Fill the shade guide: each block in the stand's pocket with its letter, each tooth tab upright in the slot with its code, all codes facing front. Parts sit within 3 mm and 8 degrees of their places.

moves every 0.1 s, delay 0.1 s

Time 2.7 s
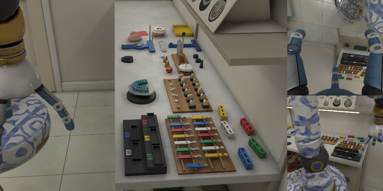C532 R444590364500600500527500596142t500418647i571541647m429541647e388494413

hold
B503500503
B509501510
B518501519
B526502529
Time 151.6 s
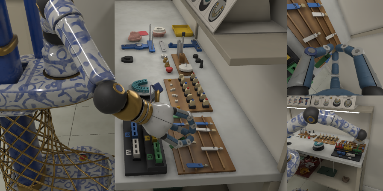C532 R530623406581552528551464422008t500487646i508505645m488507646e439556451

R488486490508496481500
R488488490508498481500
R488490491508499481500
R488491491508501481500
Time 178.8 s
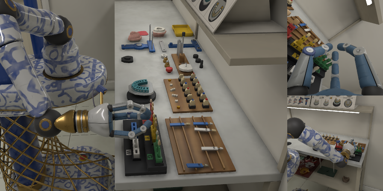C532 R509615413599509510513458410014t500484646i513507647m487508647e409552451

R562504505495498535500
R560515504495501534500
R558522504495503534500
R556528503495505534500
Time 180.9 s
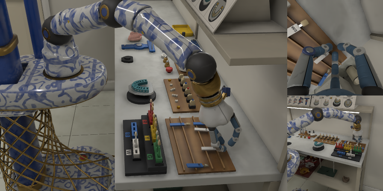C532 R558640415535594499544483412015t500484646i513507647m486508647e480565472

R499505500500497503500
R499506500500498502500
R500506500
R500503500
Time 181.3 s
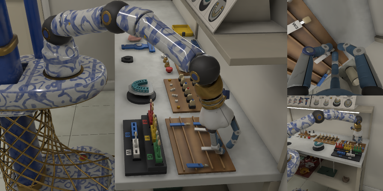C532 R557643415531595501548485414015t500484646i513507647m487508647e481569471

hold
hold
Rt500504500i495497500m503497500
hold
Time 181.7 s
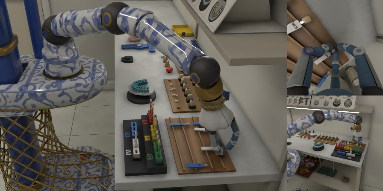C532 R557643415531595501548485414013t500485646i512507647m488508646e481569471

Rt500504500m504497500
Rt500501500i497499499m502499499
Rt500501499i497499498m503498498
Rt500503499i496498498m504497498
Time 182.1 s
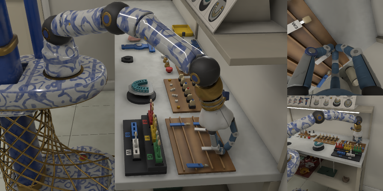C532 R557643415531595501548485414006t500488646i508505646m490506646e481569471

Rm503497499
R499497500500499499500
R497490499500498498500t500502499i499499499
R492485499500497495500
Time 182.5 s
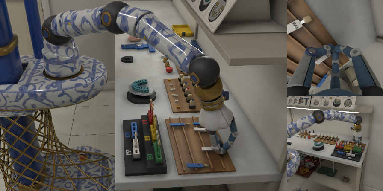C532 R557642415533595501549484414004t500489646i506504645m491506647e480567471

R486483499501494492500
R481482499502491489500i500500501m502497498
R478480498503489487500
R476477498504489485500
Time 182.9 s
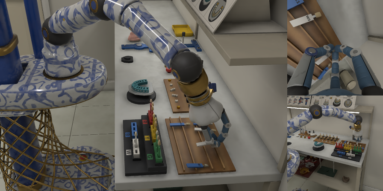C532 R550634415546588507556477420004t500488646i506504646m491506647e470554468

R475476498505489484500
R474477498505490484500
R474477497506490483500
R473477497507491483500
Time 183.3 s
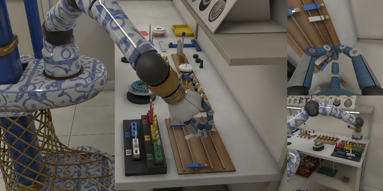C532 R540624415564574520561468427004t500488646i506504646m490506646e454548462

R472477497507493482500
R472477498507494482500i499500499m502497499
R471478498508495482500
R471481498508497481500
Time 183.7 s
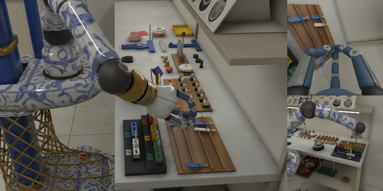C532 R529613414578554532557459429004t500489646i506504646m490506647e439547457

R470484499508499481500
R469487501508501481500
R469491502508502481500
R469497503507504481500
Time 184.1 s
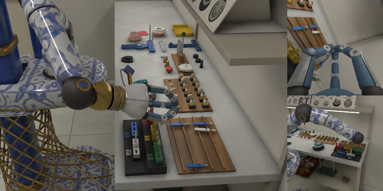C532 R516607415590527535544453424004t500489646i506504646m490506647e425548453

R469502504507505481500
R470507506506506482500
R471512506505508483500
R473516506505509483500
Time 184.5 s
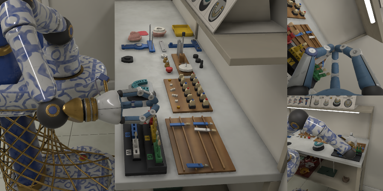C532 R504609416597500526523450416004t500489646i506504646m490506647e411553450

R476520505504509483500
R481523504503509484500
R486524502503509485500
R490522501502508487500
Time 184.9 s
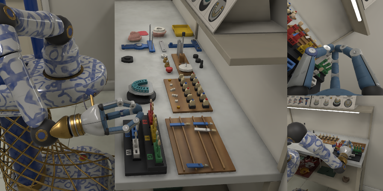C532 R495617418596476512499452412004t500489646i506504646m490506647e400567446

R494518499501507490500
R497512499501505494500
hold
hold
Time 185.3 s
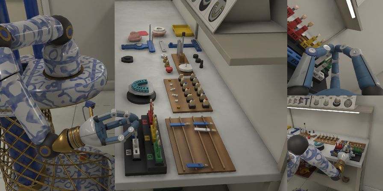C532 R493622417594466504487454412004t500489646i506504646m490506647e398577443

R500500500
hold
R500501500500501500500
R500503500501502499500
R500505500501502499500
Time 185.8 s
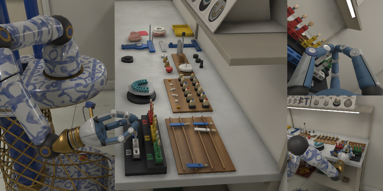C532 R493623417594466503486454412004t500489646i506504646m490506647e397578443

R500505500501502499500
R500504500501502499500i500499500
R500503500
R500503500
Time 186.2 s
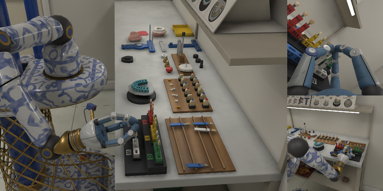C532 R493625417594465500483456412004t500489646i506503646m490506647e397580443

hold
R500502500
R500502500
R500502500
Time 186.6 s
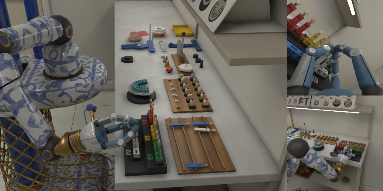C532 R493626417594465500484455412004t500489646i506503646m490506647e397581443

hold
hold
hold
R500504500t500501500m501499499
R500508501t500499500m501500500
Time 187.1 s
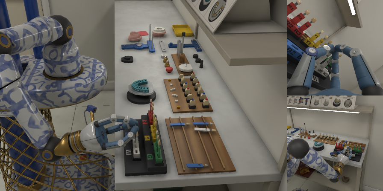C532 R493627417594465500484455412004t500488646i506503646m490506647e397581443

R500508501i501501500m499500500
R500504501t500498500i502501500m498501500
R500502500t500498500i503502500m497501500
Rt500497500i503502500m497502500
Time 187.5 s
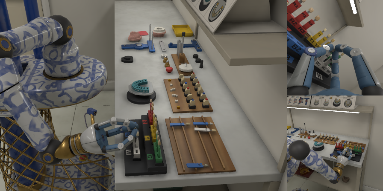C532 R493629417594465500484455412008t500486647i508504646m489507647e398583442

Rt500499500i505503501m498501500
hold
hold
R495499500
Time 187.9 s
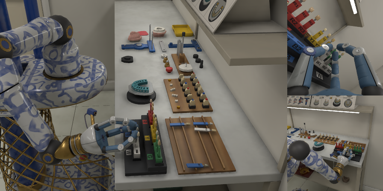C532 R493629417594465500484455412013t500485647i512507647m487508647e398583442

R492497500
R493487498500499504500
R499476496500498510500i501501500
R511470497500497518500t500499500
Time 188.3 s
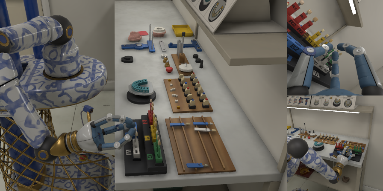C532 R491624416596471502488455412014t500485647i513507647m487508647e397574444

R526470499500497524500
R544476505500497530500
R557484511500498533500
R561495516499499534500
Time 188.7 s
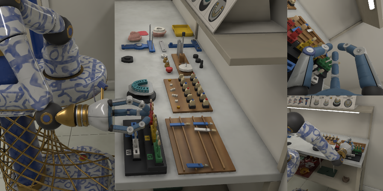C532 R508615418599511506511455411015t500484647i513508647m487508647e412547455

R560505519498501535500
R557514521498503535500
R555521522498505535500
R553526520499507534500
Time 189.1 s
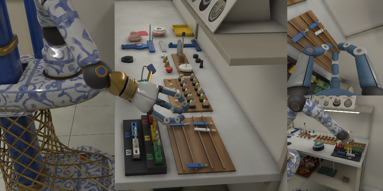C532 R532622427582558504530464411015t500484647i513508647m487508647e436534468

R551528519499508532500
R547528518499508529500
R542526516498508526500
R532521512498507522500
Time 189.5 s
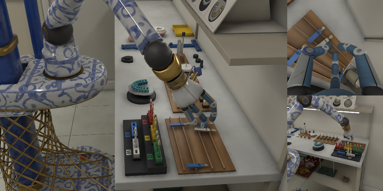C532 R551634434552586497532477408015t500484647i513508647m487508647e467539483

R523517509499506516500
R512511505499504509500
hold
hold
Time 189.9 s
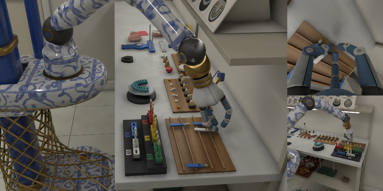C532 R557639436538592494530481407015t500484647i513508647m487508647e479546489

R499501500500500501500
hold
hold
hold
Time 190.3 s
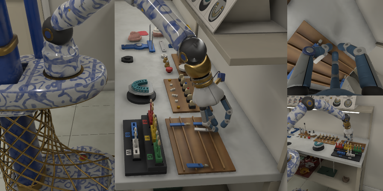C532 R557639436537593494531481407015t500484647i513508647m487508647e479546489

hold
R499504500501500503500
R499508499501500505500
R500510499501500505500
R499509500500500503500
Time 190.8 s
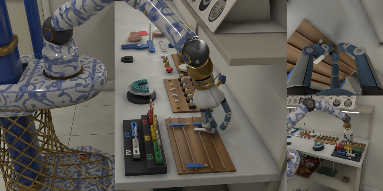C532 R557642436532595495531484406015t500484647i513508647m487508647e481549488

R499505500
hold
R500501500
Rt500505500i496497500m503497500
Rt500502499i496498498m503497498
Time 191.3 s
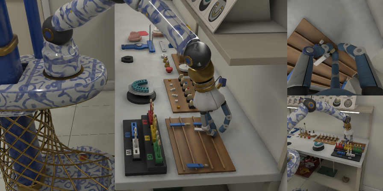C532 R556643436531595495532484406013t500485646i513508647m488508647e482550489

Rt500502499i496498498m504497498
Rt500502499i497498498m504497498
hold
Ri499499500
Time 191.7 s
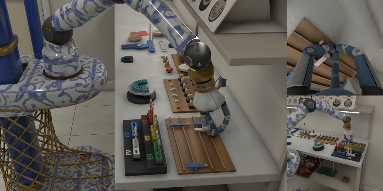C532 R556643436531595495532484406008t500487646i509505645m490507646e482550489

Rm502497499
R499497499
R497490498500498498500
R493485496500496495500
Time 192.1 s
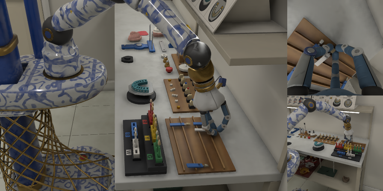C532 R556642436532595495532484407008t500487646i508505645m490507646e481549488

R488483494501493492500m501497499
R484482491501491489500
R481480488502489487500
R479478488503488485500
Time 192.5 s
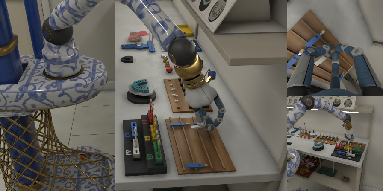C532 R550634432546589501541479411008t500486646i508505645m489507646e469541482

R479478487503488484500
R478478486504489484500
R477478485504489484500
R476477485505490483500
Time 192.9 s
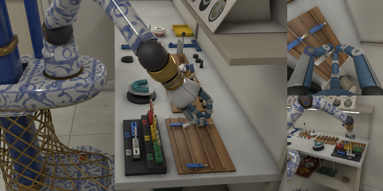C532 R541624427564576513549472417008t500486646i508505645m489507646e454538472

R475477485506491482500
R474478485506493481500
R473478485506494481500
R471478485507495481500
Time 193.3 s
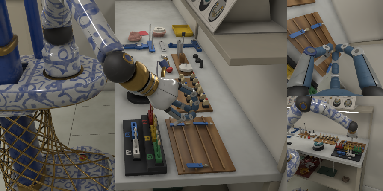C532 R531614421579555525549465420008t500486646i508505645m489507646e440539463

R470481485507497481500
R469486485507499480500
R470490486506501480500
R471495485506503481500
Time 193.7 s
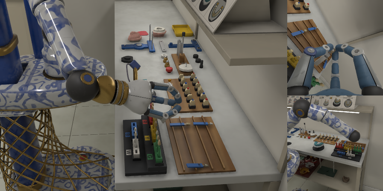C532 R519607415591529529540459418008t500486646i508505645m489507646e427544456

R472501486506504481500
R472507487505505481500
R474512488505507481500
R476516489504508481500
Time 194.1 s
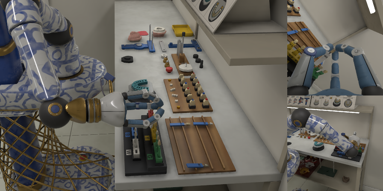C532 R507608409597502523521456413008t500486646i508505645m489507646e416554449

R477520491503508482500
R478523494503509483500
R480524497502509484500
R484523499501508487500
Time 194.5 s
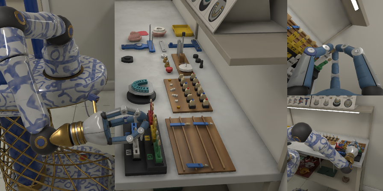C532 R498616406597477510499457410008t500486646i508505645m489507646e407569444

R489519500501507490500
R493512501500505493500
R497505500500502497500e494512498
hold
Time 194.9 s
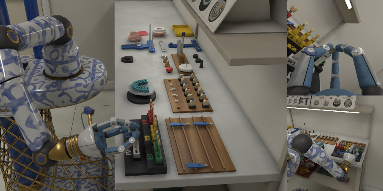C532 R494622406594466503488458410008t500486646i508505645m489507646e403578442

hold
hold
R500501500501498500500
R500502500501496500500
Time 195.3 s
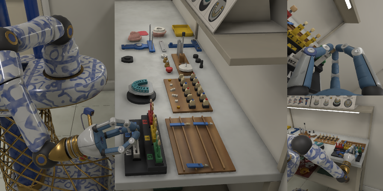C532 R494622406594466504489459410008t500486646i508505645m489507646e403579442

R500503499501495500500
R500503499501495500500
R500503499502495500500
R500502499501495499500
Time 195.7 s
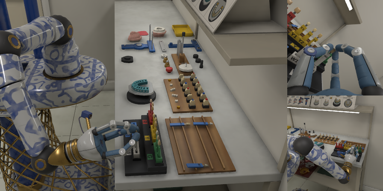C532 R494623406594466510496460408008t500486646i508505645m489507646e405581441

R500502499
R500503500
R500502501
R500502500
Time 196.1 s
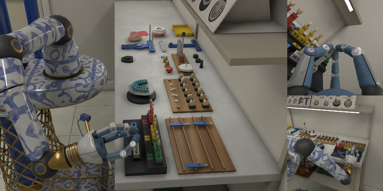C532 R494624405593465512498460408008t500486646i508505645m489507646e406583440

R500502500
R500503500
hold
hold
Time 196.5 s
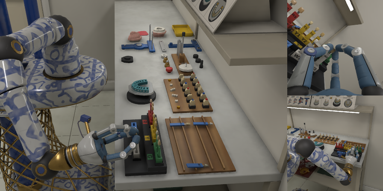C532 R494625405593465512498460408008t500486646i508505645m489507646e406584440

hold
R500504500t500501499m501499499
R500507500t500501500m501500500
R500507500t500499500i501501500m499500500
R500504499t500498500i502501500m498501500
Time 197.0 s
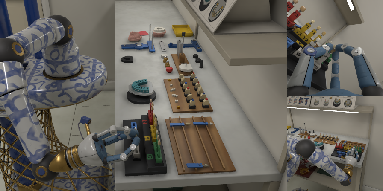C532 R494627405593465512497460408008t500486646i508505645m489507647e406586440

Rt500497500i503502500m497501500
R500501500
Ri503502501m498501500
Ri503502501
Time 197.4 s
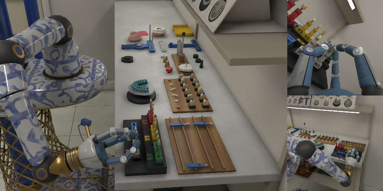C532 R494628405593465512497460408014t500483647i511506645m487508647e406587440

hold
hold
R496499500
R492497499501500501500
R494488499500499505500
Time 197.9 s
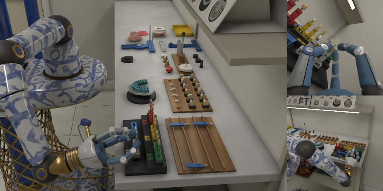C532 R493628405593466512497461408017t500483647i513508646m486509646e405586440

R502477501499498510500i501501501
R516470508497497518500t500504499i497498499m504497498
R528470517496497525500t500501500i500500501m501499500
R541477527495497529500t500503499i497498499m503498499
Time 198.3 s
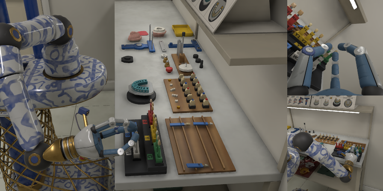C532 R496619407598485515508459409014t500485646i513508646m487508646e409564445

R550485534495497531500t500499501i501500501m499501501
R555496536494499533500
R556506535494501535500
R555515533494503535500
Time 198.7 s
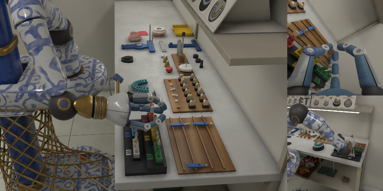C532 R518616421594531517529461412014t500484647i513507647m487508646e428539460

R554522532494505534500
R552527532494507533500
R551528531494508532500
R547527528494508529500
